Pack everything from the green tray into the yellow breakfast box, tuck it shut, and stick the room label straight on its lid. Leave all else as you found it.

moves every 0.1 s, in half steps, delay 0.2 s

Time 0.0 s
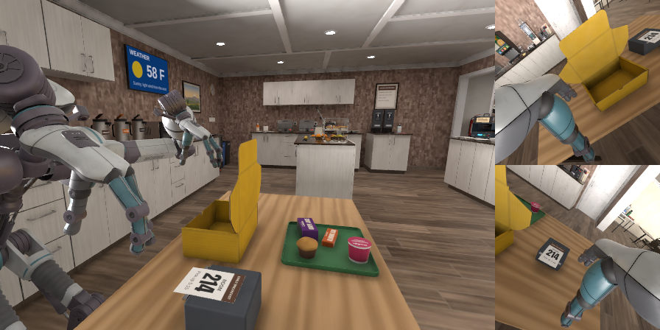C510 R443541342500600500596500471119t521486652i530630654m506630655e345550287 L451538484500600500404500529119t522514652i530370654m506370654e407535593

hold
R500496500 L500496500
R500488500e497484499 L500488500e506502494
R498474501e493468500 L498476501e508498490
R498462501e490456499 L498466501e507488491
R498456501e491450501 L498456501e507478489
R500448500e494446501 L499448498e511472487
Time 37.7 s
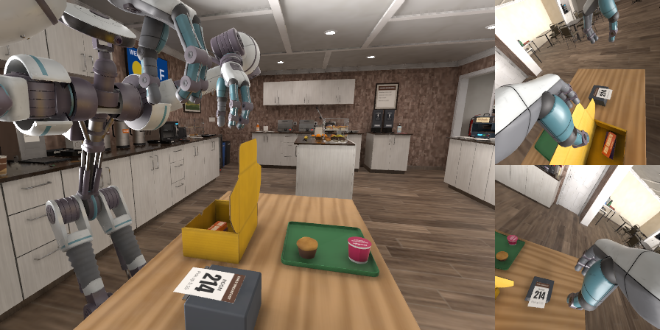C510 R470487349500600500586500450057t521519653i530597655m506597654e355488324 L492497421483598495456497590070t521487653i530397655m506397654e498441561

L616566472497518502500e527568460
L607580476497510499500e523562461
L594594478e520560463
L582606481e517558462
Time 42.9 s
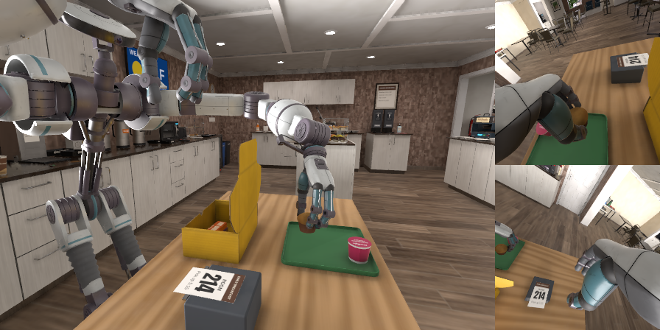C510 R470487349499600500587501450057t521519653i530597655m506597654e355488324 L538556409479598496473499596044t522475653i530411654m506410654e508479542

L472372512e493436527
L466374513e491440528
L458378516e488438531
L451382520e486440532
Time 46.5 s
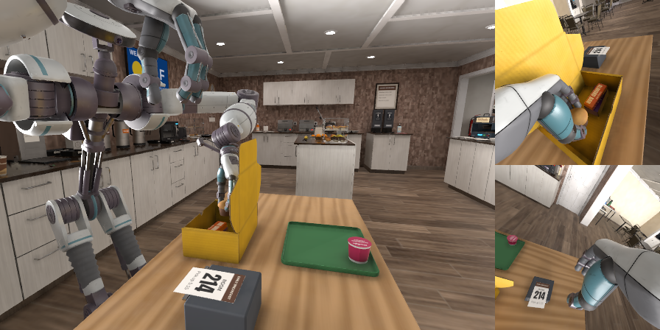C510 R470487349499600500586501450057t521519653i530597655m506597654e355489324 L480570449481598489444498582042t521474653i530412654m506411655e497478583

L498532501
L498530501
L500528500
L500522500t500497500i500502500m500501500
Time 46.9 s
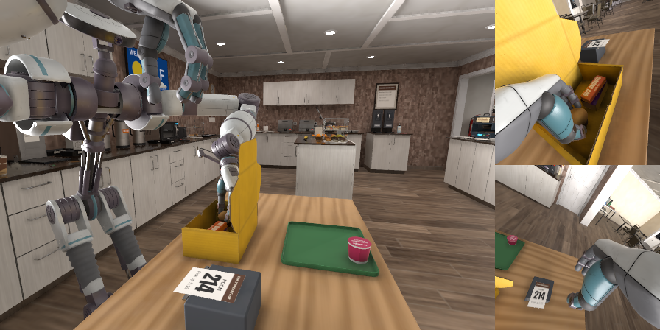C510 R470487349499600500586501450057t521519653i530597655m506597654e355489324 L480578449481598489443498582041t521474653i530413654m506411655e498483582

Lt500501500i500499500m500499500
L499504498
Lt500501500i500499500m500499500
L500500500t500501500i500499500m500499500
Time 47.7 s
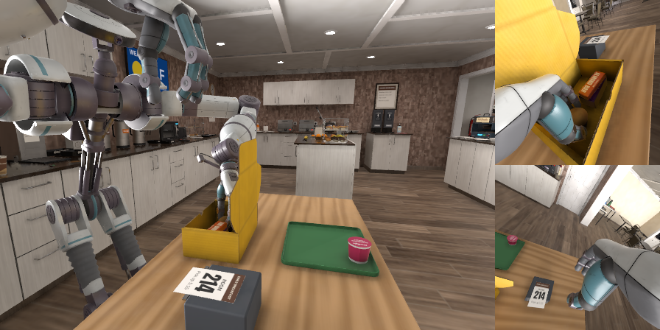C510 R470487349499600500586501450057t521519653i530597655m506597654e355489324 L480581449481598489443498582048t521477653i530409654m506408655e498485581

Lt501505500
hold
Li499499500
hold
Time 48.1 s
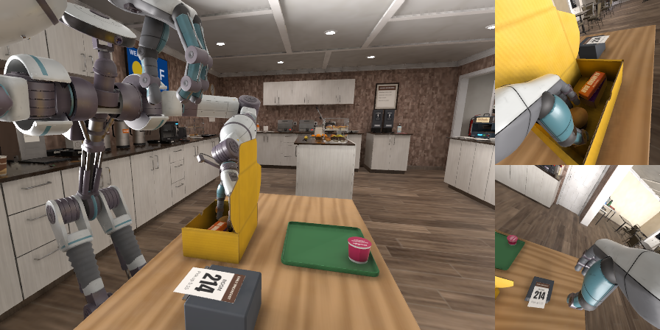C510 R470487349499600500586501450057t521519653i530597655m506597654e355489324 L480581449481598489443498582066t521485653i530399654m506399655e498485581

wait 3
L500472500e499478503
L500442500e497460507
L499410498502500499500e496442512
L493398497502502499500t500501500i500499500m500499500e493442509
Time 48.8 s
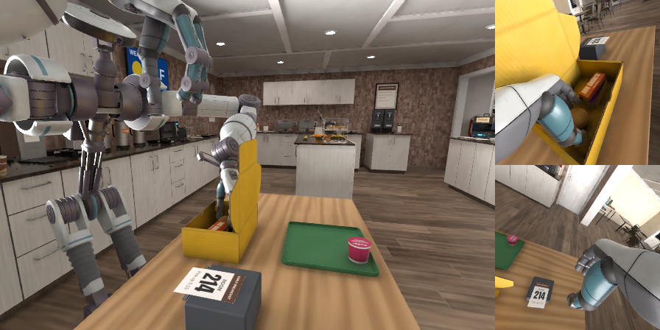C510 R470487349499600500586501450057t521519653i530597655m506597654e355489324 L480575449481598489443499582066t522485653i530399654m506399655e498481582

L485382486501506495500t500503500i500497500m500497500e496434498
L476374475504510491500e502428485
L471370466504512488500e505420469
L471374464504514488500e502414461
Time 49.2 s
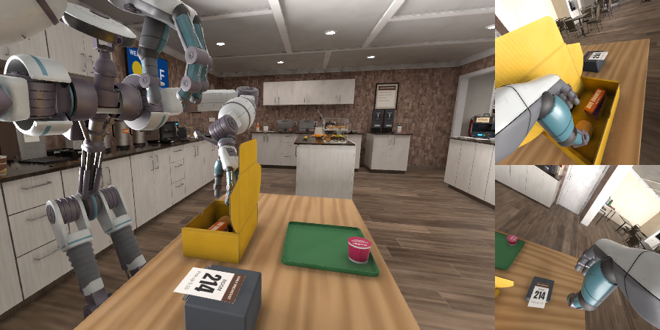C510 R470487349499600500586501450057t521519653i530597655m506597654e355489324 L477553446485598490446500584070t521487653i530397654m506396655e497468582

L479372461506514487500
L487372459506516487500
L500374453505516485500e493414453
L517378450505516485500e490420457
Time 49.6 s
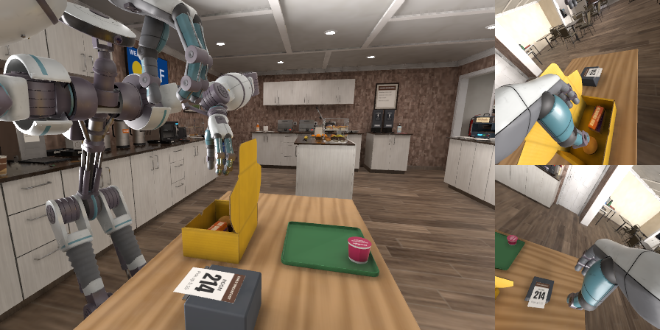C510 R470487349499600500586501450057t521519653i530597655m506597654e355489324 L473527439493600495455501589071t521488653i530396654m506396655e497451574

L538388447505516485500e490432457
L560404445505516485500e494450459
L588426445504516484500e500468461
L608454447505516485500e508490463
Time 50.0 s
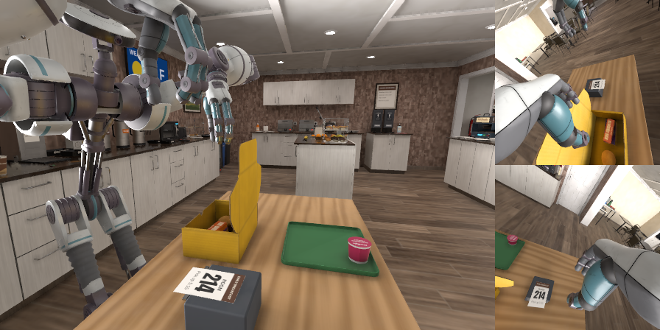C510 R470487349499600500586501450057t521519653i530597655m506597654e355489324 L480505429503600499465502594071t521488653i530396654m506396655e495437566

L619490454503516486500e512508462
L624510458503514486500e516518465
L626528464503512486500e518526468
L623542468502512487500e521536464
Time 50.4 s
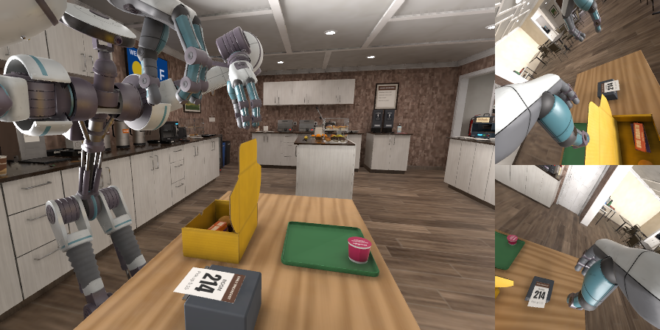C510 R470487349499600500586501450057t521519653i530597655m506597654e355489324 L503500419513599501476502597071t521488653i530396654m506396655e498437558

L619558473501510490500e521540464
L616564475500506493500e521544464
L613570474500502493500e520544460
Re497496499 L608580477500500496500e520554460
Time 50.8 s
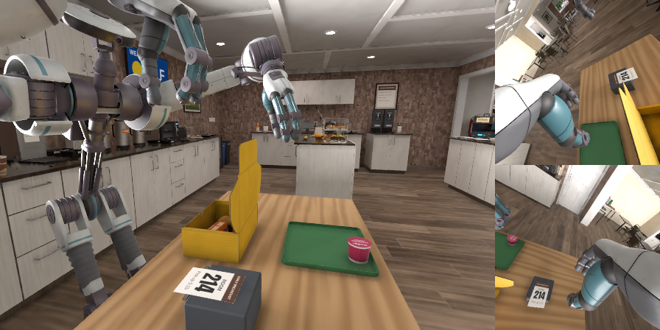C510 R470487349500600500586500450057t521519653i530597655m506597654e355489324 L527509413519598502483501599071t521488653i530396654m506396655e502444550

L604584479e519556458
L603584480e516558457
L595600483e516566453
L590602483e514572454
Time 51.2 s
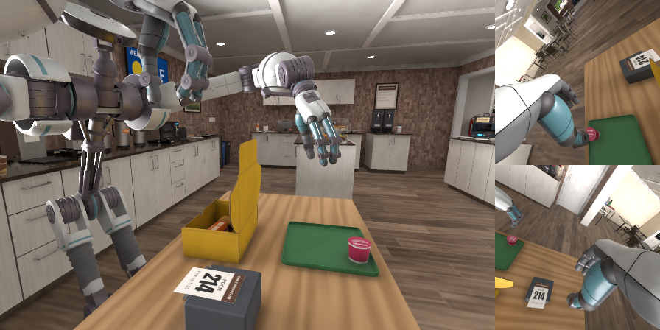C510 R470487349499600500586501450057t521519653i530597655m506597654e355488324 L549525408520598502484501599071t521488653i530396654m506396655e505455541

L582608486e512574453
L573616486e509578453
L561618489e506576455
L549618492e501576460
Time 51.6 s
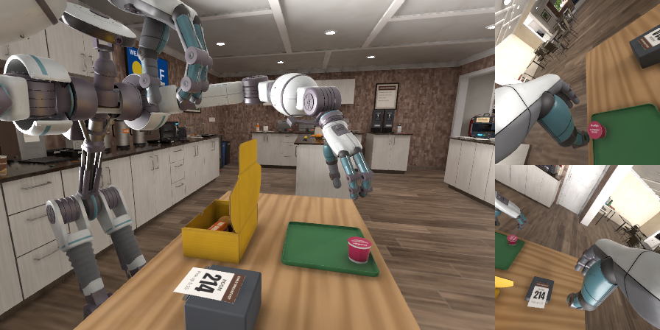C510 R470487349499600500586501450057t521519653i530597655m506597654e354488324 L566546405520598502483501599071t521488653i530396654m506396655e508470531

L529600494e500562469
L514574496e499544482
L504542500e499522491
hold
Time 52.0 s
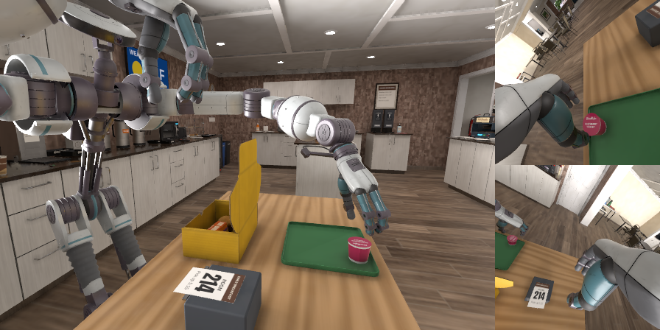C510 R470487349499600500586501450057t521519653i530597655m506597654e355488324 L573565404520598502483502599071t521488653i530396654m506396655e508483524

hold
hold
hold
L498524501
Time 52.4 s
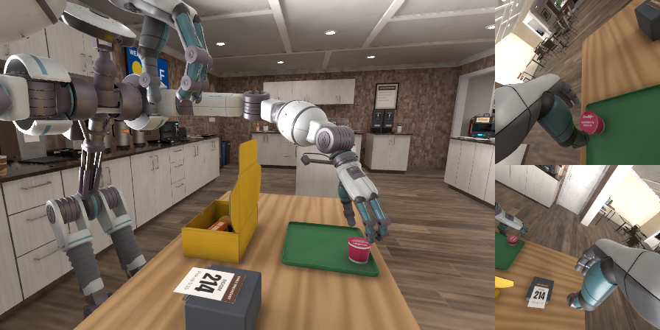C510 R470487349499600500586501450057t521519653i530597655m506597654e354488324 L573567404520598502483502599071t521488653i530396654m506396655e508484524

L497546502
L496556500
L499546498
L500538500
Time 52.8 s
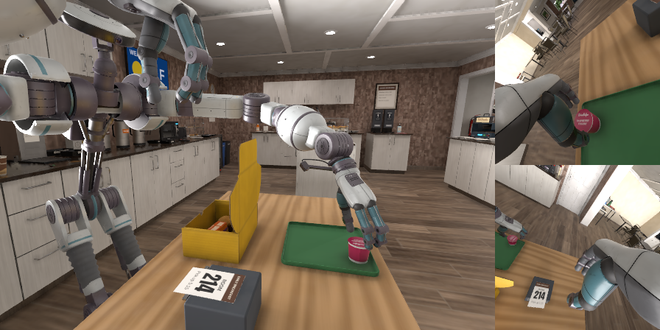C510 R470487349499600500586501450057t521519653i530597655m506597654e354488324 L573574404520598502483502599071t521488653i530396654m506396655e508488523

L498536501e498516492
L498522501e500506496
hold
L500502500
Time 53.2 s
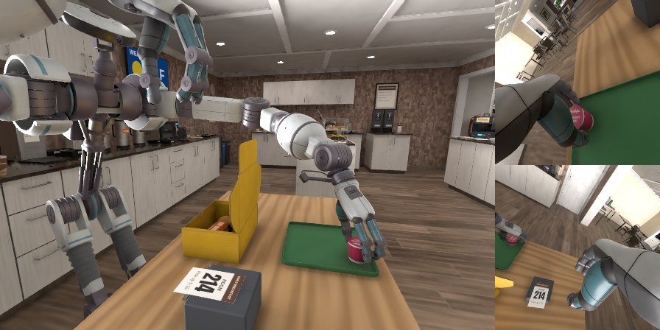C510 R470487349499600500586500450057t521519653i530597655m506597654e354488324 L573581404521598502483502599071t521488653i530396654m506396655e507491522

Lt500497500i500502500m500502500
Lt500494500i500505500m500505500
Li500505500m500505500
Lt500496500i500505500m500505500
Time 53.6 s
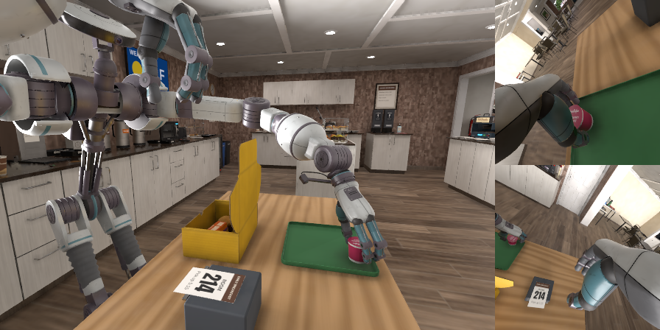C510 R470487349499600500586501450057t521519653i530597655m506597654e354488324 L573581404521598502483502599066t522485653i530398654m506398655e507491522

Lt500496500i500505500m500506500
Li500505500m500506500
Lt500496500i500505500m500506500
Lt500496500i500504500m500506500
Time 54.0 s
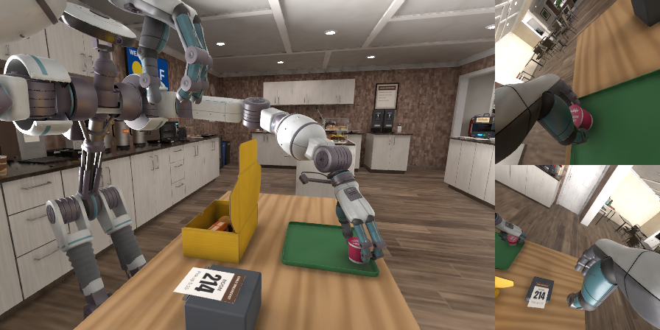C510 R470487349499600500586501450057t521519653i530597655m506597654e354488324 L573581404521598502483502599055t522480653i529405654m506406655e507491522

Lt500496500i500505500m500506500
Lt500501500i500504500m500506500
Li500504500m500500499
Lt500498500i501500500m500501499
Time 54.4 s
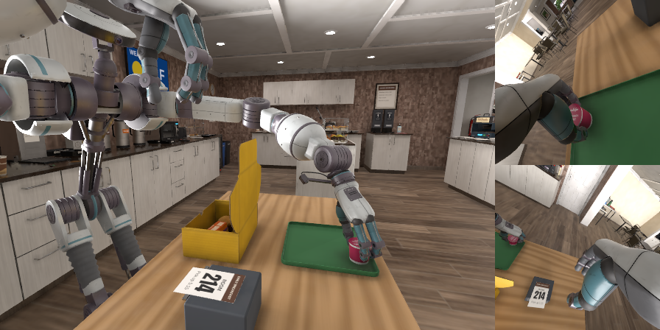C510 R470487349499600500586501450057t521519653i530597655m506597654e354488324 L573581404521598502483502599047t522479653i529410654m506411655e507491522

Lt500492499i500501500m500502499
Lt500489498i500503499m500504499
Lt500491499i500504499
Lt500492499i500505499m500505499
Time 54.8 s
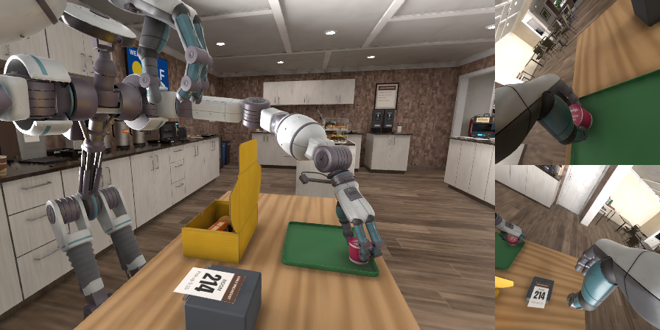C510 R470487349499600500586501450057t521519653i530597655m506597654e354488324 L573581404521598502483502599045t522477653i530411654m506411654e507491522

hold
hold
L498474501
L498448501
L495414503e506448517
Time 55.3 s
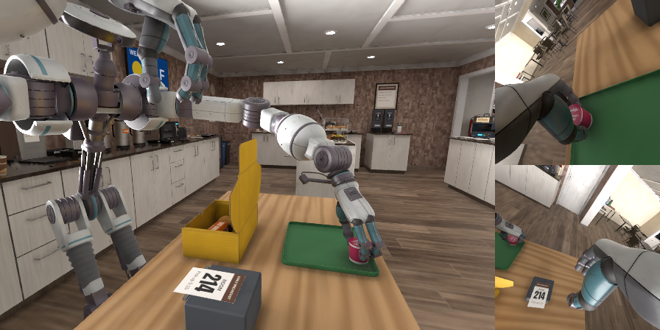C510 R470487349499600500586501450057t521519653i530597655m506597654e354488324 L572581404521598502483502599044t522477653i530412654m505412654e507491522

L486398504e504438523
L476378507e503426536
L463372513e500422542
L450374518e497420549
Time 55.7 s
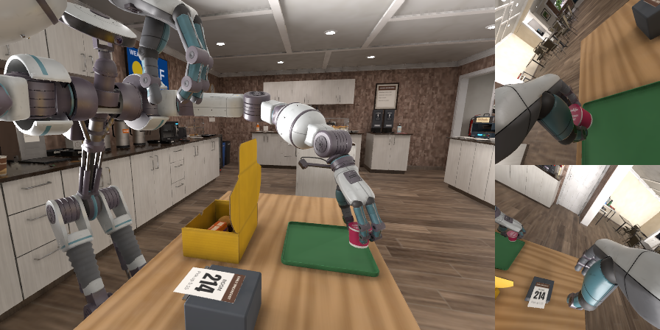C510 R470487349499600500586501450057t521519653i530597655m506597654e354488324 L571564404521598501483502599044t522477653i530412654m505412655e508479527

L442376521e493420551
L430384523e490424553
L424386525e486428555
L416390527e485436556
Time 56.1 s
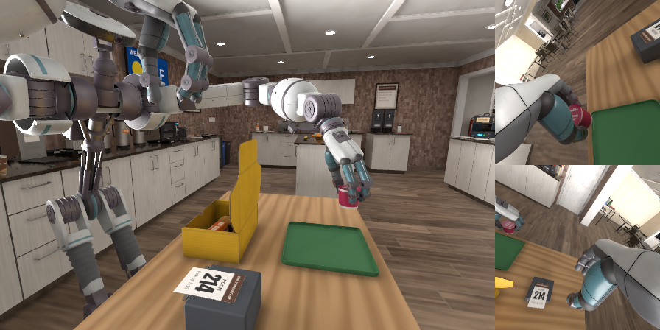C510 R470487349499600500586501450057t521519653i530597655m506597654e354488324 L561539408521598501483502599044t522477653i530412654m505412655e507463538

L409398531e482440552
L402406531501502502500e481446553
L400404532501504502500e480446552
L395418535502506503500e477454551
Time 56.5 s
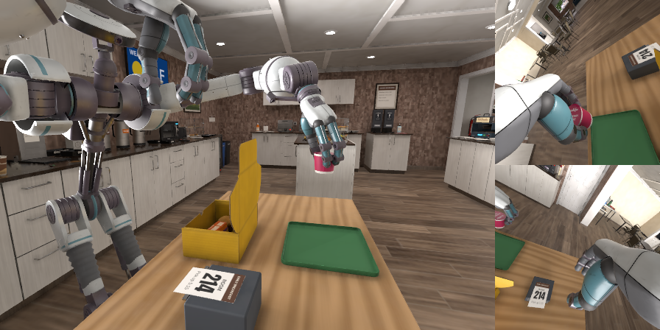C510 R470487349499600500586501450057t521519653i530597655m506597654e354488324 L544518414521598501483502599044t522477653i530412654m505412655e503450550

L391420535501508502500e476458554
L384436539501510502500e476466554
L381440539501512502500e476468549
L377456544502512503500e478476548
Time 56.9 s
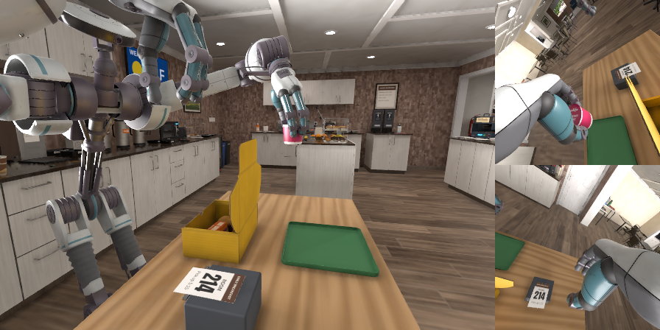C510 R470488349499600500587501450057t521519653i530597655m506597654e354488324 L522501421522598500488502599044t522477653i530412654m505412655e498441561

L373472546502512503500e479484547
L374504547501514502500e483496545
L385538546501514502500e490510541
L414580540502514503500e501532532
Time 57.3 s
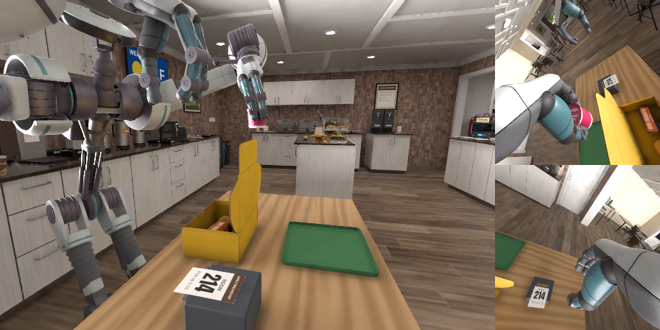C510 R470487349499600500586501450057t521519653i530597655m506597654e354488324 L498493429522598499496502600044t522477653i530412654m505412655e494438570

L446610530502514503500e510548524
L480636521502514503500e517564513
L502636511499514503500e517564506
L519638505499512503500e520564498
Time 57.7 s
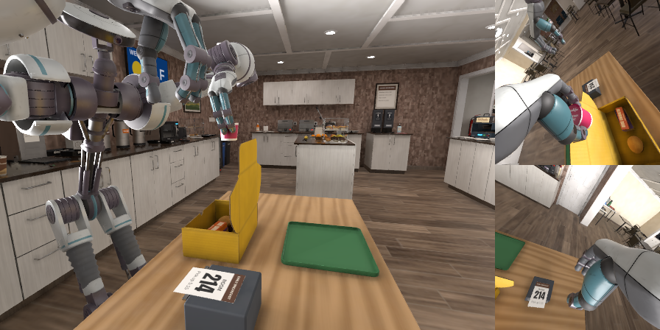C510 R470487349499600500586501450057t521519653i530597655m506597654e354488324 L482510437521598497505502600044t522477653i530412654m505412655e495446575

L527636502500512500500e518568491
L532632499500510500500e518566491
L531624498500508500500e516556488
L523606500500506500500e513550487
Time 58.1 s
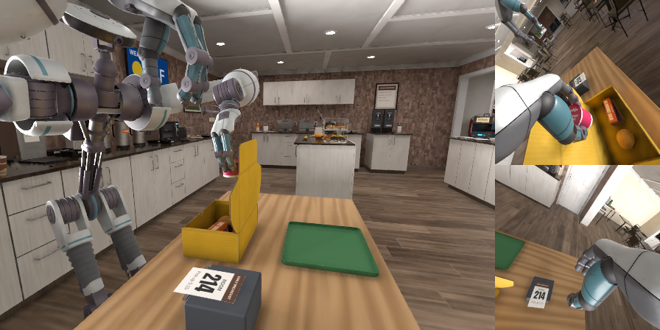C510 R470487349499600500586501450057t521519653i530597655m506597654e354488324 L486537437520598496514501599044t522477653i530412654m505412655e499459574

L515576498e510538489
L508538498
hold
hold
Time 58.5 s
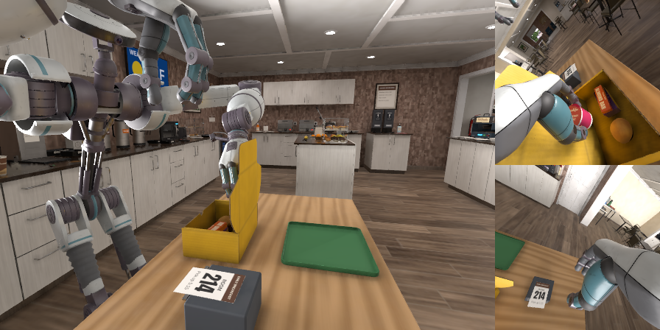C510 R470487349499600500586501450057t521519653i530597655m506597654e355488324 L491556437520598495517502598044t522477653i530412654m505412655e501467572

hold
hold
L500522500
L500546500
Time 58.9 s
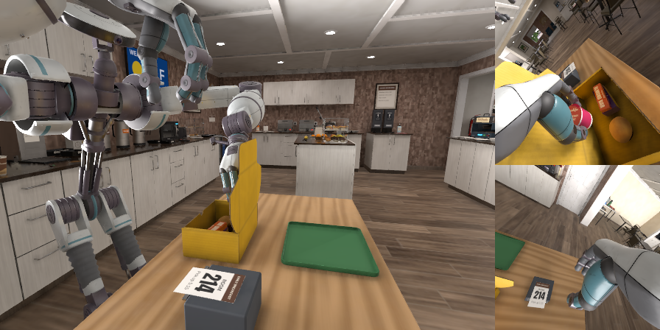C510 R470487349499600500586501450057t521519653i530597655m506597654e354488324 L490557437520598495517502598044t522477653i530412654m505412655e501467572

L500568500
L502572499e507540484
L500564500e505534490
L498550501e504526491
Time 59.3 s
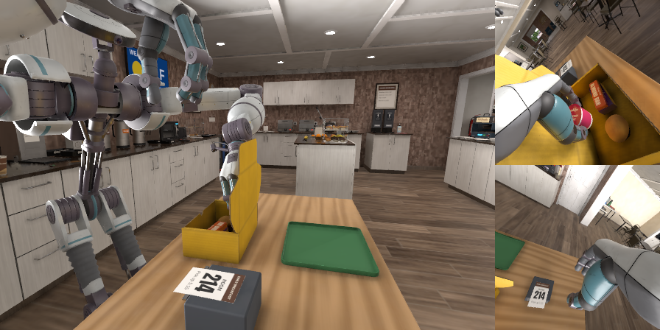C510 R470487349499600500586501450057t521519653i530597655m506597654e355488324 L491567437520598495517502598044t522477653i530412654m505412655e502474569

L500536500e502522496
L500530500
L500526500
L498526501t499494500i500503500m501503500
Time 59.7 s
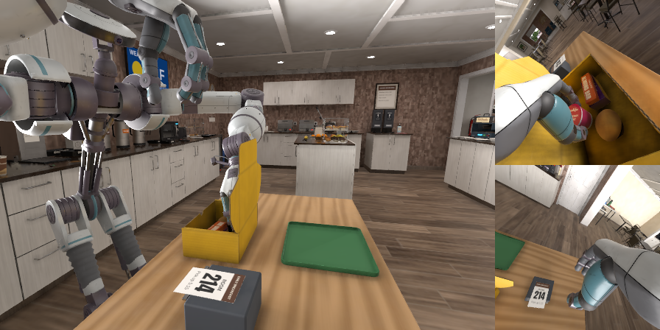C510 R470487349499600500586501450057t521519653i530597655m506597654e355488324 L491577437520598495517502599044t522477653i530412654m505412655e503479568

L500518500t500498500i500501500m500501500
Lt500500499i500499500m500500499
Lt500500499m500499500
Lt500501500i500499500m500499500
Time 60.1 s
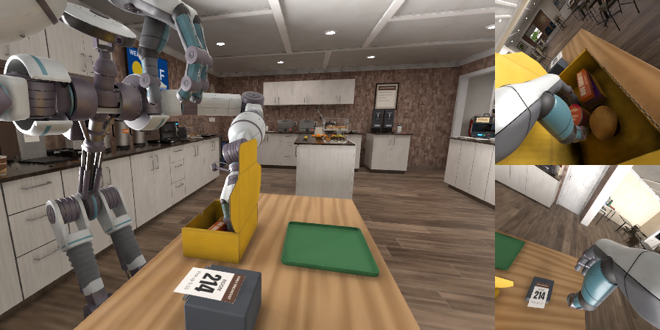C510 R470487349499600500586501450057t521519653i530597655m506597654e355488324 L491581437520598495517502599046t522478653i530411654m506412655e503482567

Li500499500m500499500
Lt500503501i500497500m500497500
Lt500506500i500493500m500492500
Lt500508500i500490500m500489500
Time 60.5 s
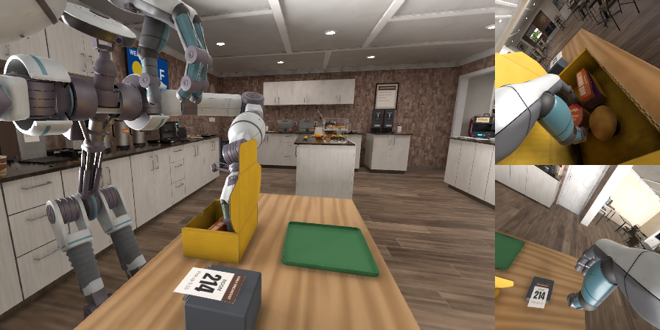C510 R470487349499600500586501450057t521519653i530597655m506597654e354488324 L491581437520598495517502598049t522479653i530410654m506410655e503482567

Lt500505500
Lt500501500
Li500498500
hold
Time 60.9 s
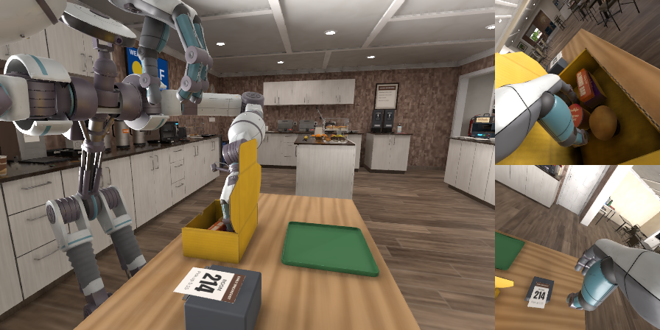C510 R470487349499600500586501450057t521519653i530597655m506597654e354488324 L491581437520598495517502598067t522487653i530400654m506399655e503482567

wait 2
Rt500504500i500496500m500497500 L500478500
Rt500505500i500495500m500495500 L500456500
Rt500505500i500495500 L500434500
Rt500504500i500495500m500495500 L497428502499498503500t500498500i500502500m500502500e494454513
